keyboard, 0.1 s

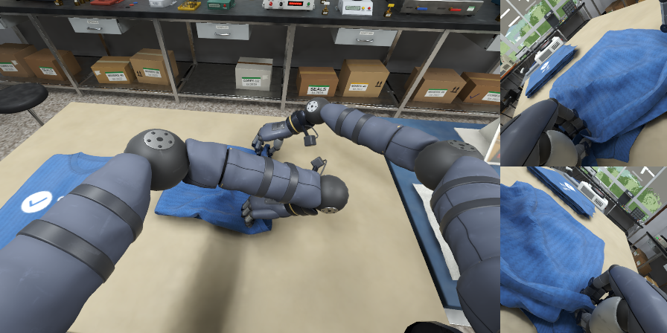R 49 527 516, -18 98 2, -98 -18 11, 0, tips 16 44 121, 21 58 124, 4 59 123, -13 58 122, -28 60 109. L 25 528 292, -16 99 4, 95 17 -28, 0, tips 17 -48 119, 21 -62 124, 4 -60 123, -13 -61 122, -28 -63 110. Base. Head -7 49. Camera 546, 0 75 66, 100 0 0

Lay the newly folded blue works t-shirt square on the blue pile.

R> a1 thumb 0 1 -1
